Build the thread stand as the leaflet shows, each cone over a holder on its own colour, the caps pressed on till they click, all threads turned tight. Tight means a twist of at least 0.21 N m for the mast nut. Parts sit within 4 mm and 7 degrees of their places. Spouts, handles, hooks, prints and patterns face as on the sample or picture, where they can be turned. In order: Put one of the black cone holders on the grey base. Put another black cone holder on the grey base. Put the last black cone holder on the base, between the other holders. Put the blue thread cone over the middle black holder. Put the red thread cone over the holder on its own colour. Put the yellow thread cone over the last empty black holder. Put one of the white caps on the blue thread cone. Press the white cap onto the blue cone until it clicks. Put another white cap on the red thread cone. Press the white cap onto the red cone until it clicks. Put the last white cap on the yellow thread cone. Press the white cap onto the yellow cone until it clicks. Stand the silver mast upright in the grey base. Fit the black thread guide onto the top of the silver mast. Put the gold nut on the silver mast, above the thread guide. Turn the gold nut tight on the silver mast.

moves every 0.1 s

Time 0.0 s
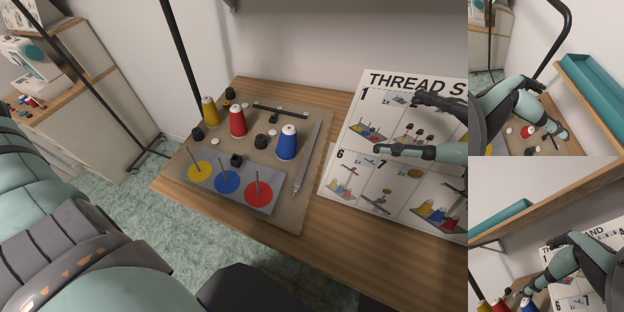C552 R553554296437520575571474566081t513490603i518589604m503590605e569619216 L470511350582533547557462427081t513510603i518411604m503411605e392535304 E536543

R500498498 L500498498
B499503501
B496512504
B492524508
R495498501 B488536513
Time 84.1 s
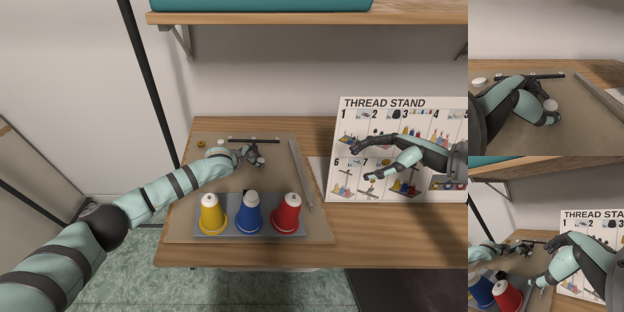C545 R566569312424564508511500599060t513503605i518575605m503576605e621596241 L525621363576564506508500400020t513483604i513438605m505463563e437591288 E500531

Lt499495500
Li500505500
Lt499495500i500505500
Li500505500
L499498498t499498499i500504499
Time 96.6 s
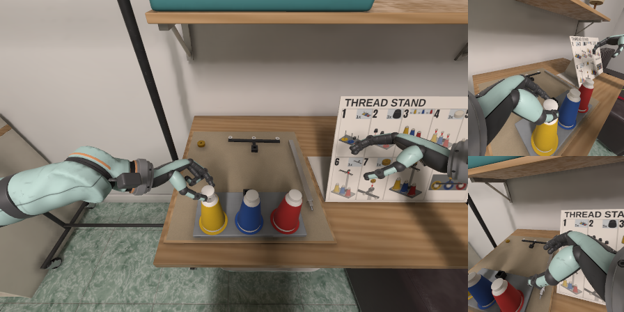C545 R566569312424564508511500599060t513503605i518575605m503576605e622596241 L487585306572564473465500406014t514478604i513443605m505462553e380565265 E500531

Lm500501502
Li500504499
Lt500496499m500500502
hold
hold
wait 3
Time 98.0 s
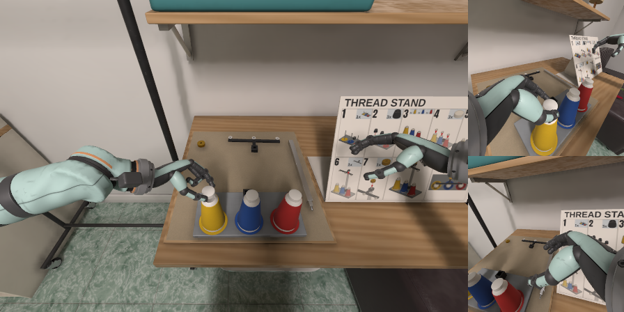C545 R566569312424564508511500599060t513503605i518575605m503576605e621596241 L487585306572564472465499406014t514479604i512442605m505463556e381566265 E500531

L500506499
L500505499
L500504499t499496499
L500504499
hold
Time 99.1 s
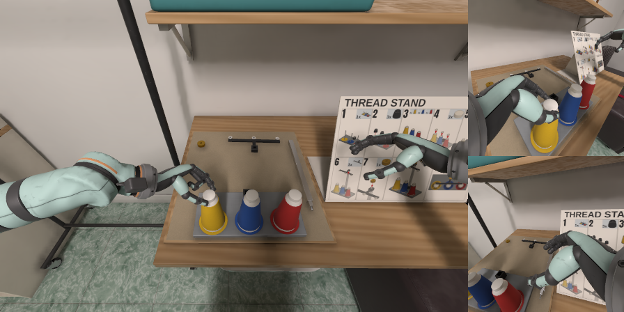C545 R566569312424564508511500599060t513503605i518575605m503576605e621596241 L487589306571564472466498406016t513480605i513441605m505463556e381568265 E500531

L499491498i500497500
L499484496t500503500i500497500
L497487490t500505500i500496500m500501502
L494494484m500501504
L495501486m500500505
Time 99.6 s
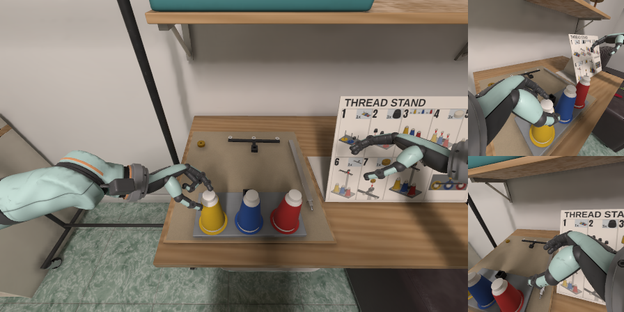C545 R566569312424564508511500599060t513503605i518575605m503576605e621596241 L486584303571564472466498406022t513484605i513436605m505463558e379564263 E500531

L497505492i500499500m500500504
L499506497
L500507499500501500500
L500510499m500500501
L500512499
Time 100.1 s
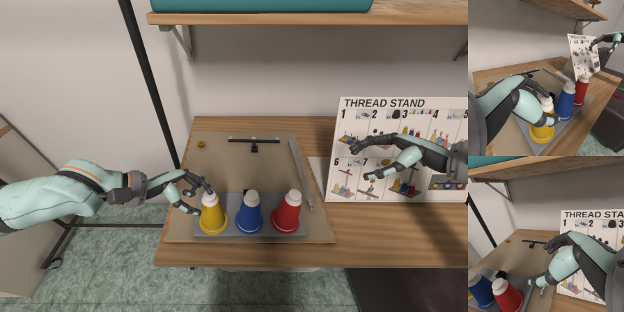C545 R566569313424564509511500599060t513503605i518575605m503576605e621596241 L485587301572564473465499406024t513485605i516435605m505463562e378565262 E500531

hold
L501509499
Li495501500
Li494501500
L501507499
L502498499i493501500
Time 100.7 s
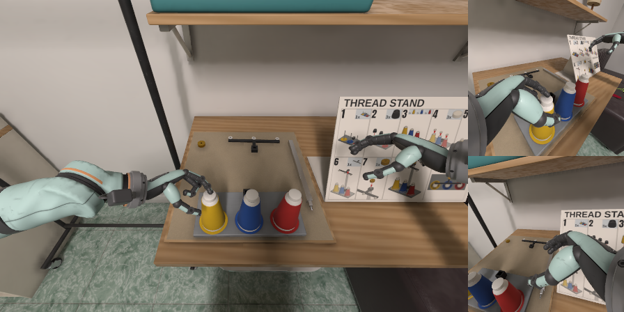C544 R566569313424564508511500599060t513503605i518575605m503576605e621596242 L485587302573563473465501406024t513486605i517435605m505463562e378566261 E500531

L505491502498501503500
L518496511502507508500i494502500
L529503517506512512500i498500500
L522504512506510509500i501500500
L508500503
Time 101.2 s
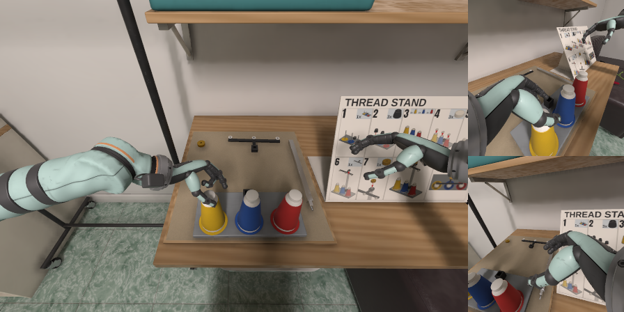C545 R566569312424564508511500599060t513503605i518575605m503576605e622595240 L493587306561573469454500411024t513486605i511436606m505463562e387566273 E500531

hold
Li501500500
hold
L500500500
L500500501
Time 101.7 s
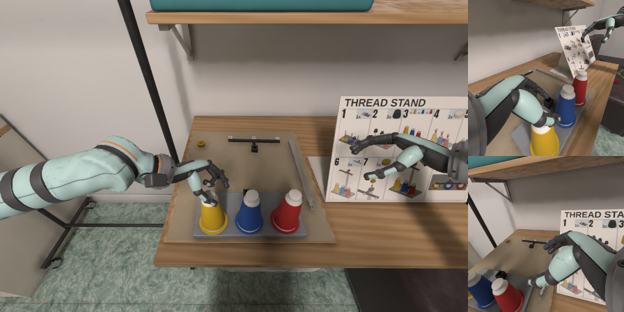C545 R566569312424564508511500599060t513503605i518575605m503576605e622596241 L494587306559574469453501412024t513486605i513436606m505463562e388566274 E500531

L500500501
hold
hold
hold
Lt500503500i500496500m500500503
Lt500510501i502488501m499497518
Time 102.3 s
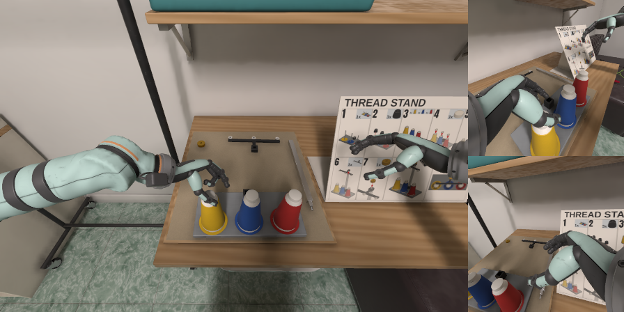C545 R566569312424564508511500599060t513503605i518575605m503576605e621596241 L494588307559574469453501412025t513486605i513435606m505464563e388566274 E500531

Lt500519500i504483500m499479535
Lt500521499i506481499m500459537
Lt500516498i505486498m501452523
Lt500508498m501468507
Lm501483500
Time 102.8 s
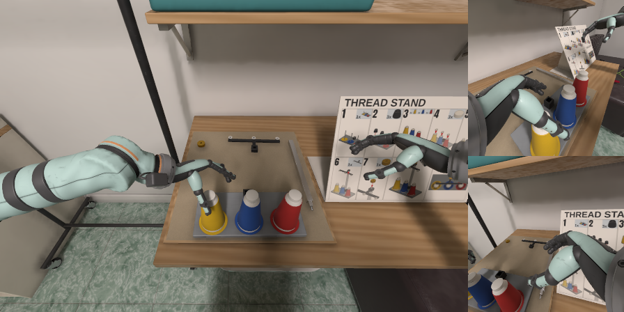C545 R566569312424564508511500599060t513503605i518575605m503576605e621596241 L494588307559574469453501412081t513510603i519411604m505415605e388566274 E500531

Li501500500
hold
L502495500501502502500t500490501i500505501m500508500
L506487503503505504500t500484501i500510501m500512500
L517486511507510508500t500485501i500511500m500512500
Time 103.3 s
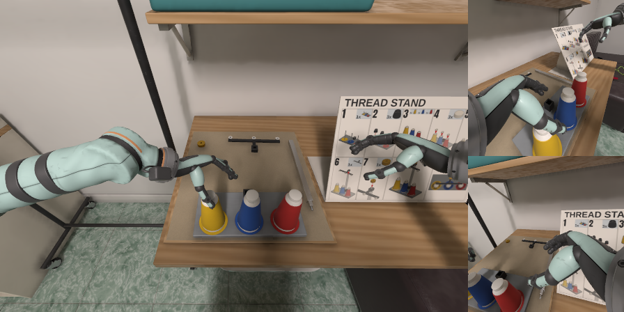C545 R566569312424564508511500599060t513503605i518575605m503576605e622596241 L495586308556576468450501414072t513502604i520417606m505418605e390564277 E500531

L530493521512515512500t500488500i500508499m500512500
L539500526516519513500t500487500i500508499m500512500
L541503527517520512500t500493500i500511500m500512500
L541504526519519511500t500495500i500512500m500505500
L540505525520519510500t500497500i500505500m500505500
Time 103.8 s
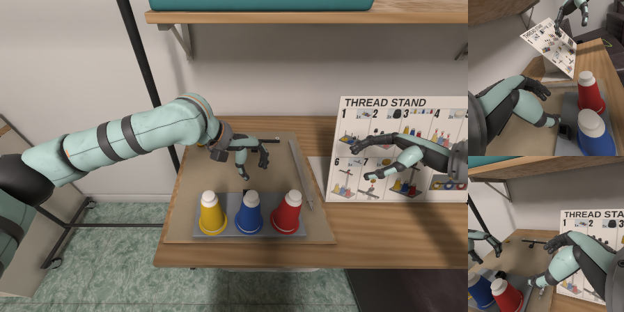C545 R566569312424564508511500599060t513503605i518575605m503576605e621595240 L516587323525595481420508440039t513486605i520435605m505435605e415561293 E500531

L539505525521520509500t500497500i500504500
L539505526521520507500t500500499i500501500m500501500
L539506526521519505500t500496499i500504499m500502499
L538506526522519504500t500499500i500501500m500501500
L537506525523519502500t500496500i500502500m500502500
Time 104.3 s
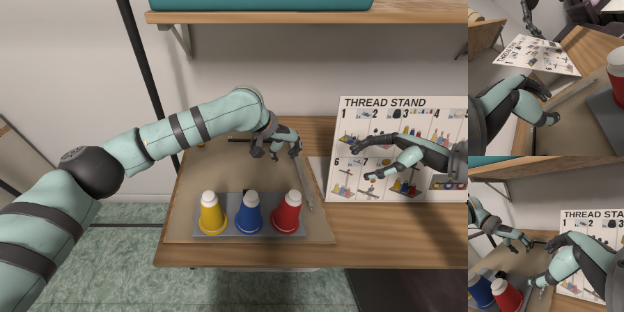C545 R566569312424564508511500599060t513503605i518575605m503576605e621595240 L537591338512599512403514479032t513483604i520438605m505438605e442562299 E500531

L536507525522519500500t500500501i500500501m500500501
L533510522518515499500t500498500i500502500m500501500
L528513517511509499500t500501500i500499500m500499500
L521517511506504499500i500499500
L514522504
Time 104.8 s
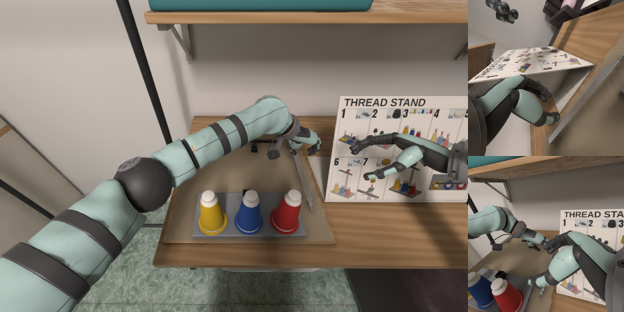C545 R566569312424564508511500599060t513503605i518575605m503576605e621595240 L553599348516594530401516502032t513483604i520438605m505438605e463565295 E500531

L510525500
L508525499
L506524499m500501500
L502522499
L499515498
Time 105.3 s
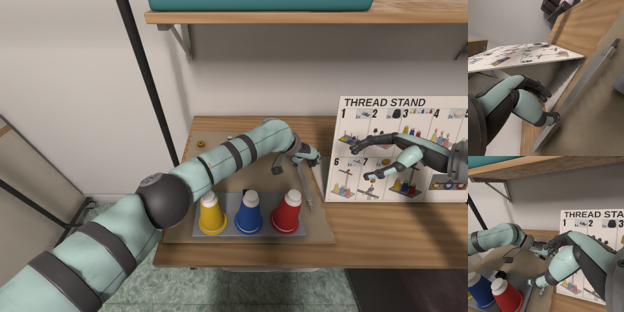C545 R566569312424564508511500599060t513503605i518575605m503576605e621595240 L557611349516594531401517502032t513483604i520438606m505438605e471571291 E500531

L499506498
hold
hold
hold
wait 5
L497497497
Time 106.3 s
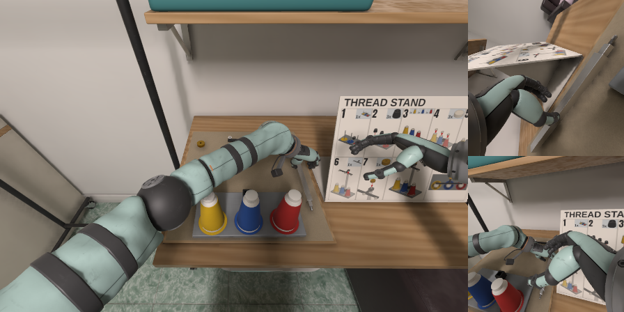C545 R566569312424564508511500599060t513503605i518575605m503576605e621595240 L557613349516594531401517502032t513483604i520438606m505439605e472572291 E500531

L497496496
hold
hold
hold
Le501495501
Le499487504
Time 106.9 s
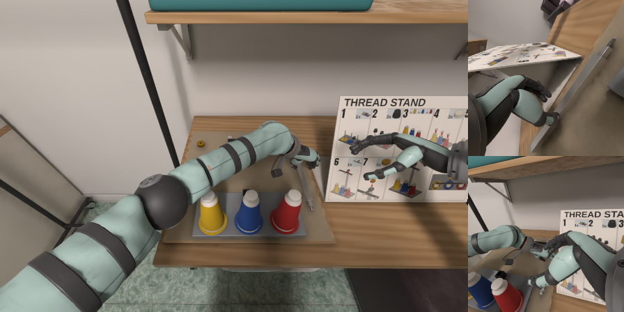C545 R566569312424564508511500599060t513503605i518575605m503576605e621595240 L557613348516594531401517502032t513483604i520438606m505439605e470571291 E500531

Le499481505
Le501480504
Le503481503
Le504482501
Le506483500
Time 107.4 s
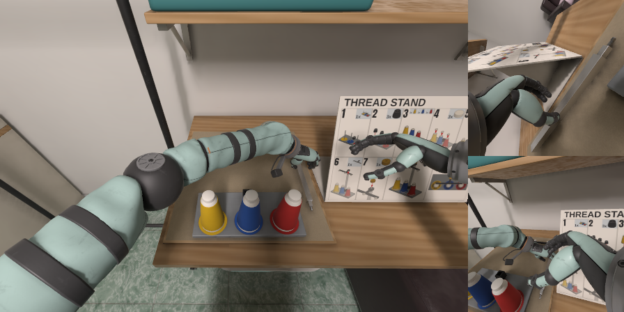C545 R566569312424564508511500599060t513503605i518575605m503576605e621596240 L557613348517594531401517502032t513483604i520438606m505439605e470560294 E500531

Le507485499
Le508487498
Le508489497
hold
hold
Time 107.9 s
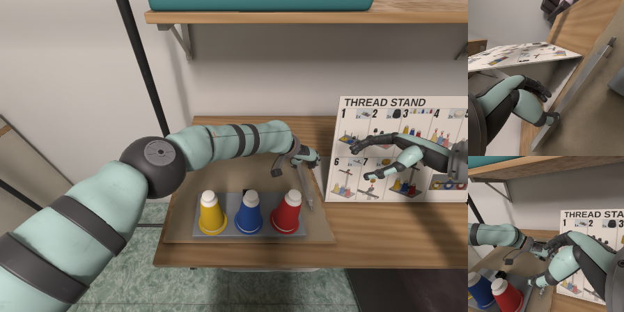C545 R566569312424564508511500599060t513503605i518575605m503576605e621595241 L557613348516594531401517502032t513483604i520438606m505439605e472553294 E500531

hold
L498505497i500502500m500501500
L498512497t500496500i500505500m500505500
L498513497
L498511497500499500500t500498500i500501500m500501500
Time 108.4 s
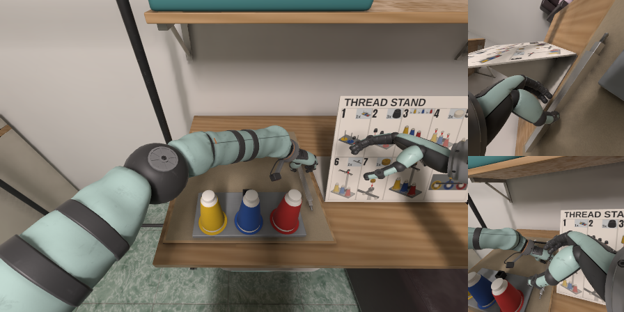C545 R566569312424564508511500599060t513503605i518575605m503576605e621595240 L557617348517594531401517502027t513481604i520441606m505441605e473556293 E500531

L498506498t500496499i500503499m500502499
L498500498t500499500i500501500m500501500
Lt500499500i500502500m500501500
Lt500496499i500503499m500502499
Lt501491498i500506498m500505498
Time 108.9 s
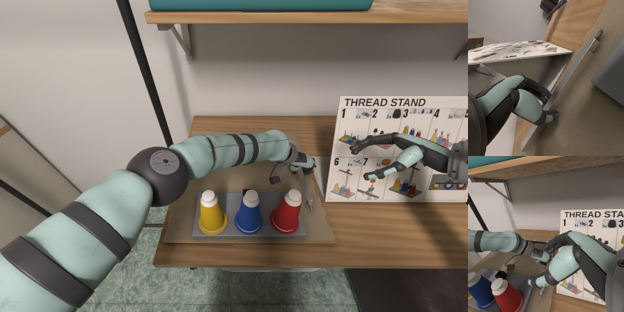C545 R566569312424564508511500599060t513503605i518575605m503576605e621595240 L556619348516594531401517501021t513478604i520445605m505444605e473557293 E500531

Lt501487497i499507498m500507498
Lt501488497i499506499e500507499
Lt501489497i499506499m499506499
Li499507498m499506498
Lt501489497m500507498
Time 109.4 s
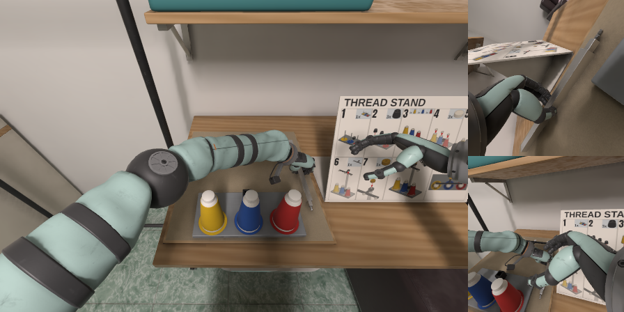C545 R566569312424564508511500599060t513503605i518575605m503576605e621595240 L556619348516594531401517501012t513472603i519448605m505447604e472558293 E500531

Lt501488496i499507498
Lm500507498
L499497498t501487496i499507498
L499489498
L498480498499499500500e495494503
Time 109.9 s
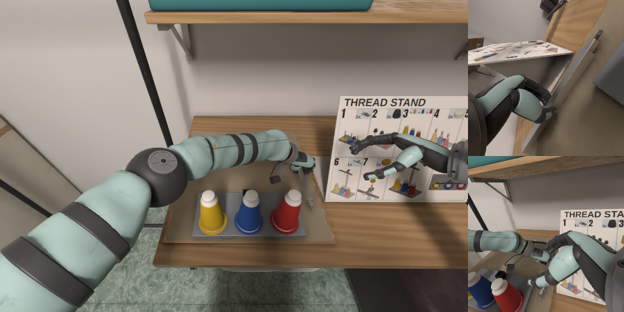C545 R566569312424564508511500599060t513503605i518575605m503576605e621595240 L557618348516594531401517501012t513472604i519449605m506448605e472557293 E500531

L493473496493493499500e488486505
L486469493486486498500e485473507
L481469490482482498500e482465505
L479471489481481497500
L478472489481480495500
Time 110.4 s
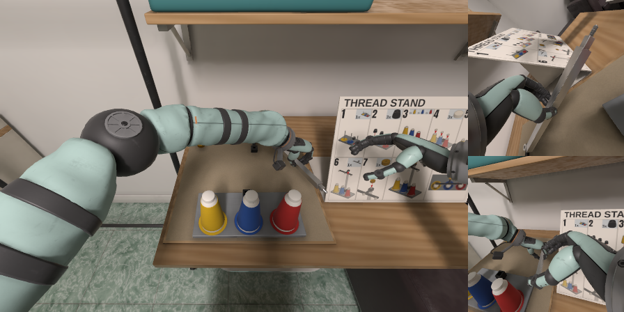C545 R566569312424564508511500599060t513503605i518575605m503576605e621596240 L550604344514598510405517472012t513472604i519449605m505448605e462541297 E500531

L477472489481480493500
L476472489482480492500e474472499
L475472488482480491500e470476498
L475473487483480489500e471476496
Re499500502 L476473488484481488500e474473492
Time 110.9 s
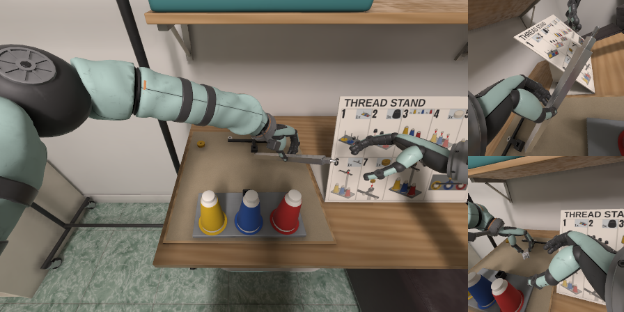C545 R566569312424564508511500599060t513503605i518575605m503576605e621596240 L539591338529595488424515437012t513472604i519449605m505448605e447523295 E500531

L476473488485481487500e474473489
L476474487486481486500
L475474486487480485500
L475474486488480484500
L476475486489481484500
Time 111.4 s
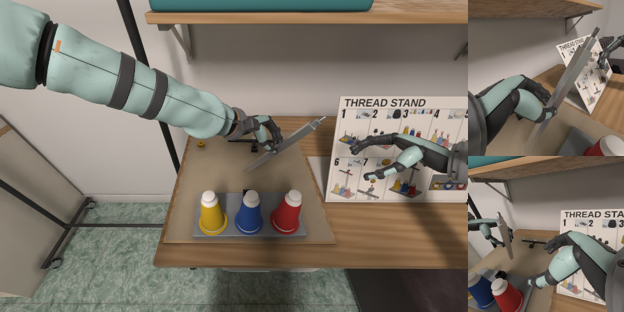C545 R566569312424564508511500599060t513503605i518575605m503576605e621596240 L526575331562576481460510409012t513472604i519449605m505448605e436505285 E500531

L476476486490481483500
L475476485492481482500
L474479485494480482500
L474488484496480481500e481496491
L476499485497481481500e481509503
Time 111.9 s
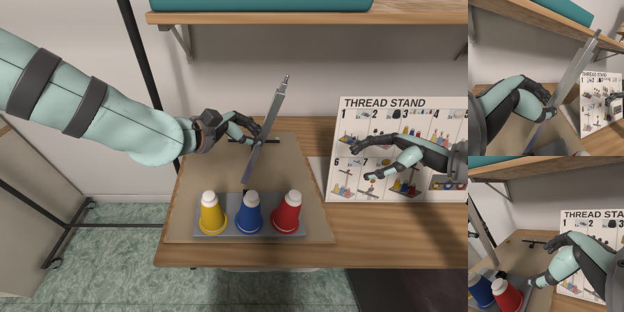C545 R566569312424564508511500599060t513503605i518575605m503576605e621596241 L514564325586551498495504400012t513472604i519449605m505448605e427495276 E500531

L485511490498484484500
L495517495499488488500
L499512498500493494500
L500503499500498498500
hold
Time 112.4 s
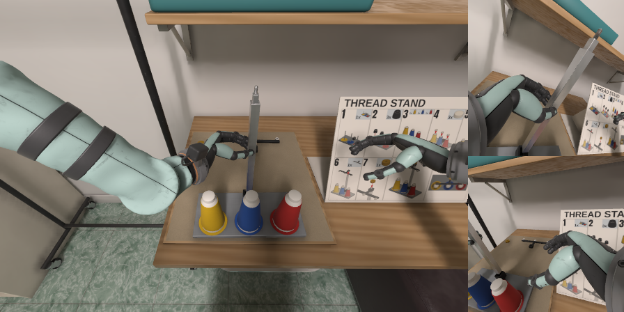C545 R566570312424564508511500599060t513503605i518575605m503576605e621596240 L510569322594531517518500402012t513472604i519449605m505448605e427502281 E500531

Li500506498m499507496
hold
hold
hold
hold
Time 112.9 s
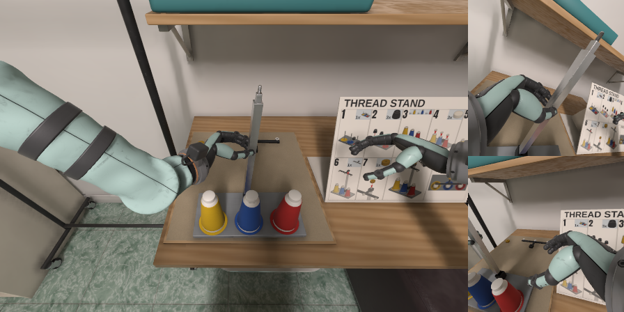C545 R566569313424564508511500599060t513503605i518575605m503576605e621596241 L510569322594531517518500402011t513473604i520449605m505449604e427502282 E500531

hold
hold
L499499499
hold
hold
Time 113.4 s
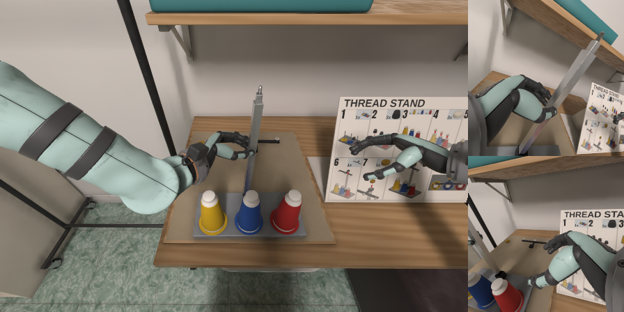C545 R566569313424564508511500599060t513503605i518575605m503576605e621596241 L510569322594531517518500402011t513473604i520449605m505449604e427502282 E500531

hold
L499499499501503499500
L499500500501506498500
L498501500501505498500
L498501499501503498500
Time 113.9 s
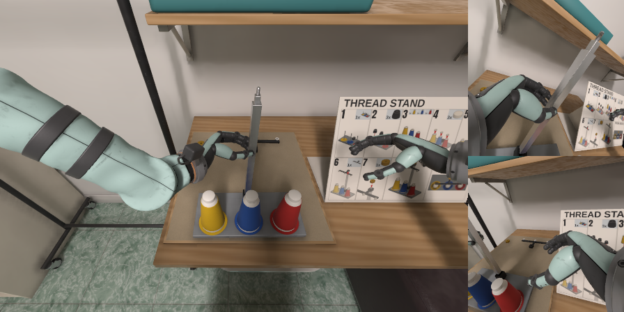C545 R566569313424564508511500599060t513503605i518575605m503576605e621596241 L510570323595529512512501401011t513473604i520449605m505449604e424505283 E500531

L499501499
hold
hold
Lt500486495m500506498
hold
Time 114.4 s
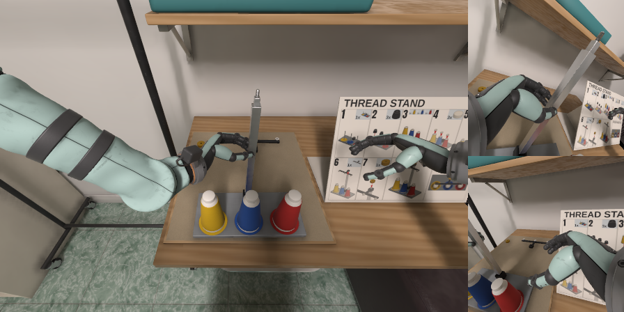C545 R566569313424564508511500599060t513503605i518575605m503576605e621596241 L510571323595528510511501401011t513473604i520449605m505449604e423507284 E500531

hold
hold
hold
hold
L499498498499500500500
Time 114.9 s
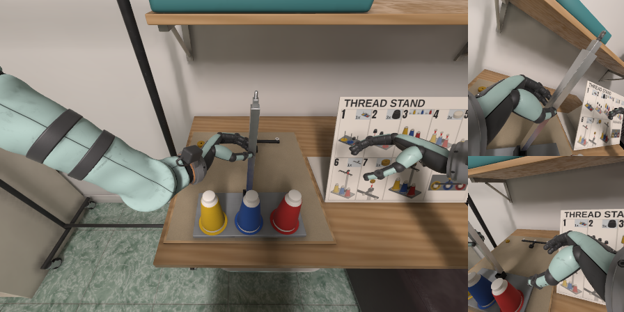C545 R566569313424564508511500599060t513503605i518575605m503576605e621596241 L510571323595528511511501401011t512472604i520449605m505448604e423507284 E500531

L499498498498500501500
hold
L500498498499499500500
hold
L499498499500500500500
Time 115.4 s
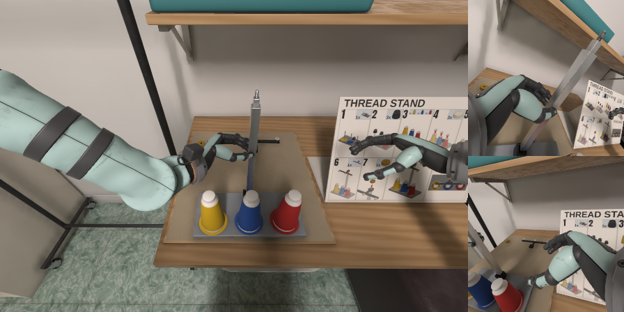C545 R566569313424564508511500599060t513503605i518575605m503576605e621596241 L510571322595529511512499401011t512472604i520449605m505448604e424506283 E500531

hold
hold
hold
Lt502486495m500507497
hold
hold
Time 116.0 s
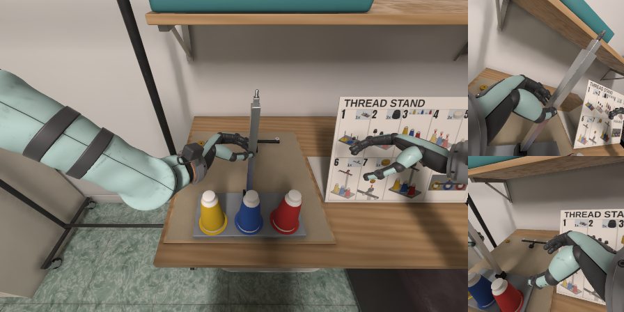C545 R566569313424564508511500599060t513503605i518575605m503576605e621596241 L510571322595529510511499401011t512472604i520449605m505448604e423506283 E500531

L499500499
L499502499499499501500
L499503499
L499503498
L499504498
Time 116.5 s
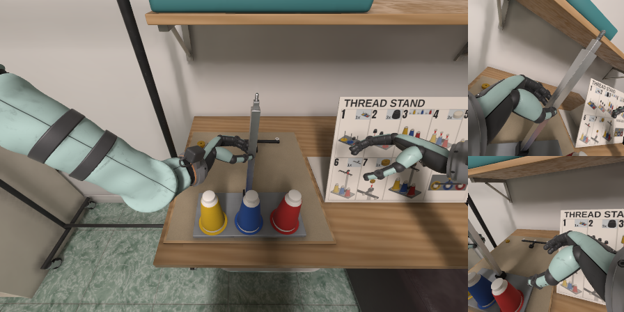C545 R566569313424564508511500599060t513503605i518575605m503576605e621596241 L510573322595530511512498401011t513472604i520449605m505448604e424506284 E500531

L499504499
L499504499
L499503499
L499503499
L499504499
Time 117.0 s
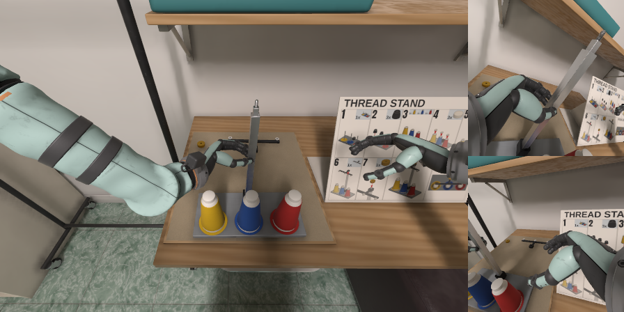C545 R566569313424564508511500599060t513503605i518575605m503576605e621596241 L510575322595530511512498401011t513472604i520449605m505448604e425508285 E500531

L499504499
L499503499
L499503498
L499504498
L499504499
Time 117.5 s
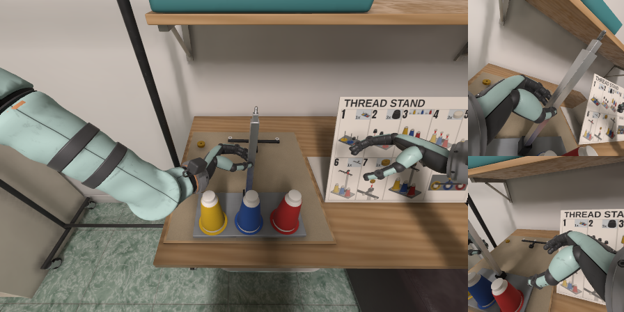C545 R566569313424564508511500599060t513503605i518575605m503576605e621596241 L510579322595530511512498401011t513472604i520449605m505448604e425511287 E500531

L499504499
L499502499
hold
L499500499
hold
L499499499
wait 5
Lt502488496
Lt501494498i499503499m500503499
Lt500501500i500499500m500499500
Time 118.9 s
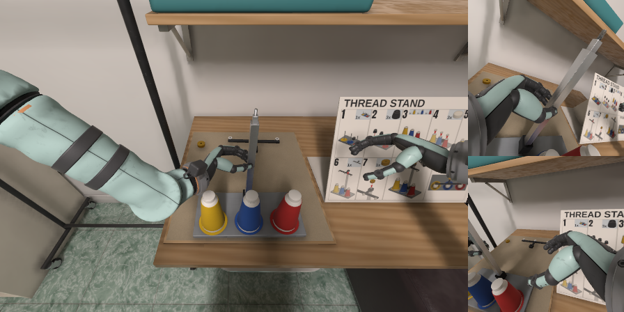C545 R566569313424564508511500599060t513503605i518575605m503576605e621596241 L510580322595530511512498401012t514473604i520449605m505448604e426512288 E500531

L498498499
L492494498t500501500i500498500m500498500
L485489497t500502500i500498500m500498500
L479485494500502502500t500504500i500496500m500496500
L476483491500504505500t500510500i500490500m500490500
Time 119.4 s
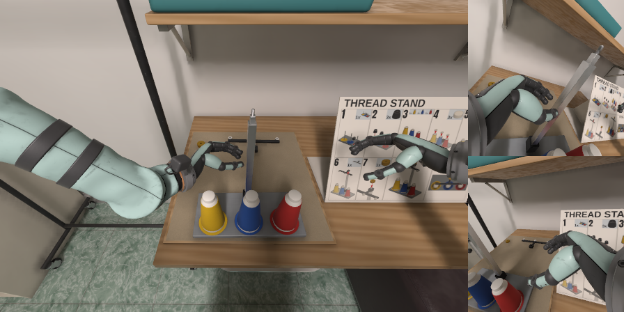C545 R566569312424564508511500599060t513503605i518575605m503576605e621596240 L504576321594532510511498401018t513476604i520446605m506445605e419509284 E500531

L475485486500509511500t499510500i500490500m500490500
L474488482500514516500t499508501i500492501
L474489480501516518500
L476490480502515518500i500498500
L481492483502512515500t500501500m500499501
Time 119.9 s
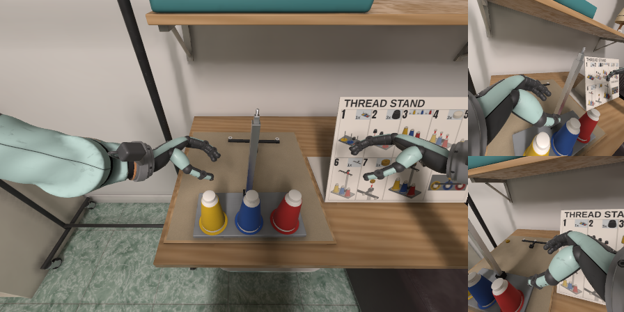C545 R566569313424564508511500599060t513503605i518575605m503576605e621596241 L490571312582556490489500401039t512487605i520435606m506435605e404500266 E500531

L487494488502509511500
L493496494501505506500
hold
hold
hold
